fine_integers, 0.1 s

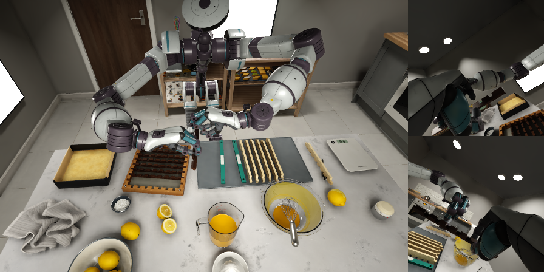R 858 -120 304, 4 67 -74, 15 73 67, 6, tips 21 46 153, 30 72 154, 6 72 154. L 760 -98 304, -1 -71 -70, -1 70 -71, 13, tips 25 -35 134, 26 -82 135, 9 -55 88. Base. Camera 1414 -140 913, -71 8 -70, 10 99 0
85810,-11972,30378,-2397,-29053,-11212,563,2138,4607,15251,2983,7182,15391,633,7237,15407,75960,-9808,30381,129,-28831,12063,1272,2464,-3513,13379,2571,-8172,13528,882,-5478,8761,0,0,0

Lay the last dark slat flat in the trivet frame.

85809,-11981,30383,-2400,-29050,-11211,0,2219,5559,14950,2962,6610,15209,650,6824,15241,75920,-9716,30481,128,-28832,12063,1344,2469,-3465,13385,2583,-8167,13525,882,-5478,9261,11,14,-1
